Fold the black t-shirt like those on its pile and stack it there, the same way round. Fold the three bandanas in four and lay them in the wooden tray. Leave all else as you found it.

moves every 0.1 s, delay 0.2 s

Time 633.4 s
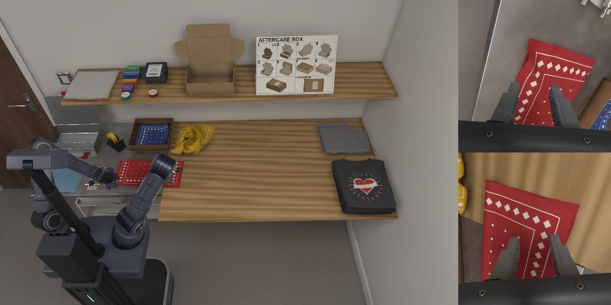C549 R404890551502587549525547415037e421777478 L326891546500587549472453584037e278779509

R489499514493486496504 L513499502493487495504
R487500515493485496500 L513500502494486496500
R486500516494485496500 L512500503495486496500
R485500517494484496500 L513501503495486496500
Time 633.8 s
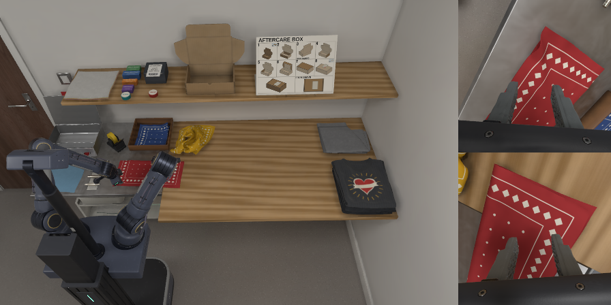C549 R400889557500592539542535416041e423781483 L332890547500592539453466581041e278781511

R484500518495484496504 L513501503494486496504
R483500519495484496500 L513501503494486496500
R483500518494485496500 L512501504495486496500
R482500517494486496500 L513502503495486496500
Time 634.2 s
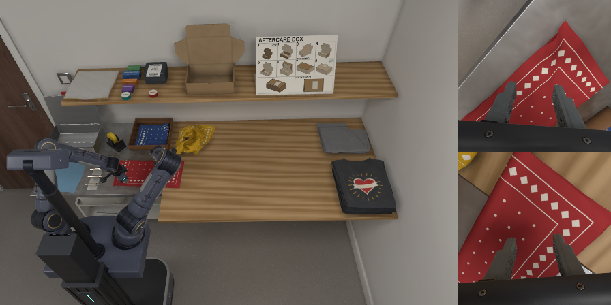C549 R394889565497595530562525425045e426787492 L338891548497595530435475572045e281784515

R481501518495485496504 L514502503494486496504
R480501518495485496500 L515503504494486496500
R480501517495485496500 L514503504495486496500
R480502516495485496500 L515503503495486496500
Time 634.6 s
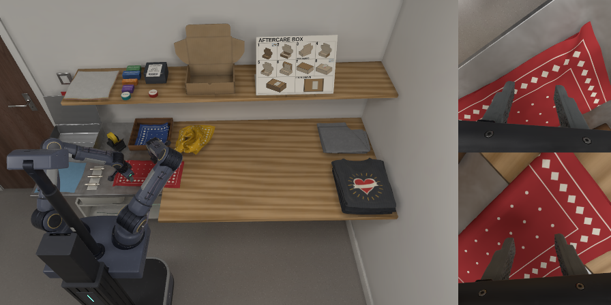C549 R387890573497598520578515440049e424795502 L344892550497598521420485558049e285788518

R480503516494485496504 L515503503495486496504
R480504516494485497500 L517505503495486497500
R479507515495485498500 L518507503496485497500
R477513515495484499500 L522511503496485498500
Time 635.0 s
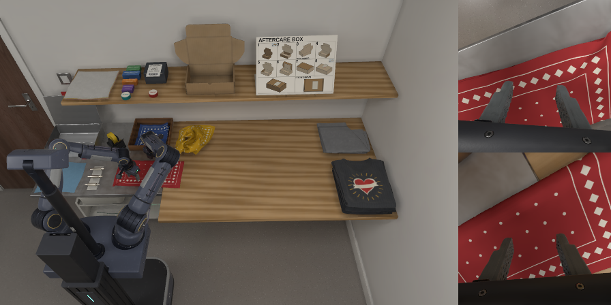C549 R379891581499599511590506458053e419803514 L351893552499599513409494541053e289793521

R476519515494484499503 L522515503497485498503
R479524513494485499500 L519519503497485499500
R485526508496487500500 L513520502497487499500e515521509
R492525503498492500500 L507521500498491499500e509519508
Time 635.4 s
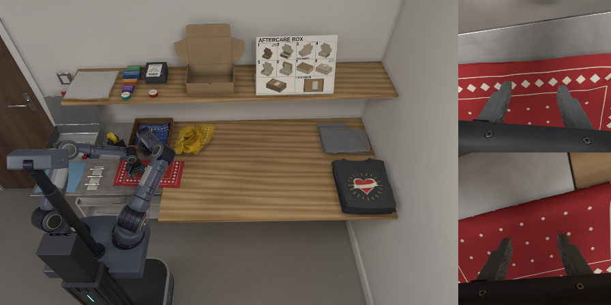C549 R370897588499600501598501480056e410813524 L360898553499600507402498520056e297799524

R498520501499497500500 L501519500e504513506
R499515499 L499515499e503510504
R499509499 L499510499
hold
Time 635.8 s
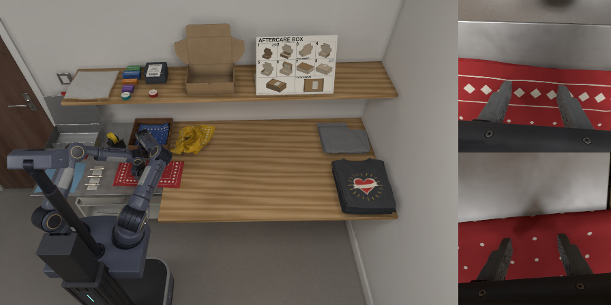C549 R366908591499600496600501493056e405822530 L364907554500600503400499507056e302807526

hold
hold
hold
hold
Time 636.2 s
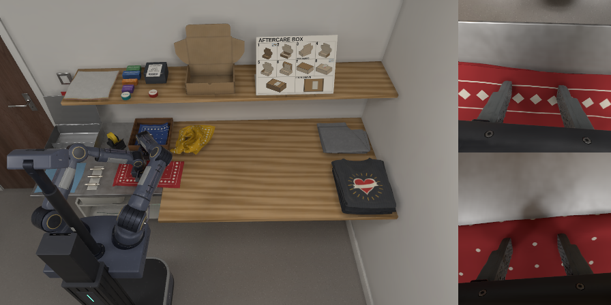C549 R366910591499600496600501492056e405824530 L363910554500600504400499507056e303808527

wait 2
R500499500 L499500499
R500501500 L499501499
R499502499 L499502499
R499503499 L499503499
R499502499 L499503499
R499503499 L499503499
